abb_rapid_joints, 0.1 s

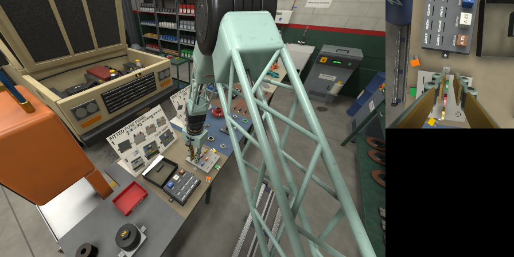R joints -50 51 102 2 27 49, 525 600 92, -2 -1 -100, 0 100 -1, 21. Torso joints 295. Camera 48 260 871, 60 44 -67, 59 -80 0
MoveAbsJ [-50.2,51.4,102.3,1.5,27.3,48.6], vmax, fine, tool0;
g_MoveTo 21.0;
Set_torso [294.8];

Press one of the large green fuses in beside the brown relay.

MoveAbsJ [-48.9,52.8,100.7,-0.4,26.5,49.0], vmax, fine, tool0;
